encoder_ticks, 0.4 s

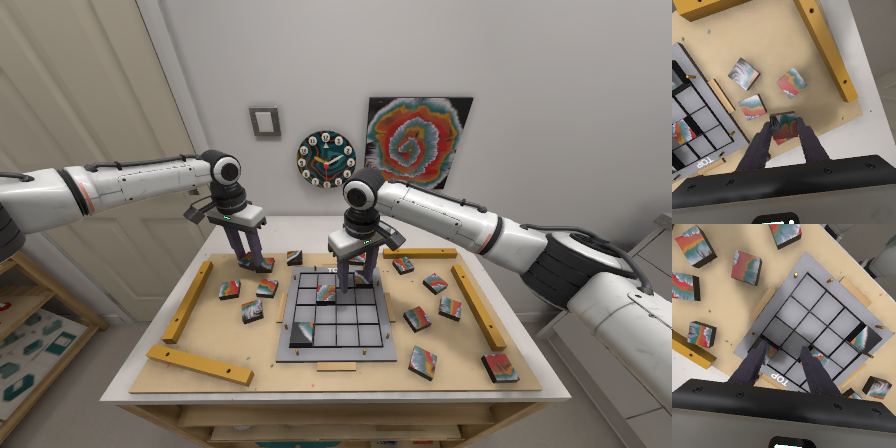R joints 76 15 -76 79 75 -97 31, 509 -50 917, 1 0 -100, -50 87 0, 62. L joints 96 31 -107 68 100 -80 15, 579 233 924, 0 1 -100, 34 94 1, 45. Torso joints 387. Base. Head 0 38. Camera 157 0 1369, 79 0 -61, 0 -100 0
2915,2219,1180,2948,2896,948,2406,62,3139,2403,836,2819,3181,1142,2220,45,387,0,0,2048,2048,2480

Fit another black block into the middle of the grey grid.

2924,2399,1173,2994,2937,969,1738,62,3144,2354,849,2943,3165,1144,1981,37,387,0,0,2048,2047,2480
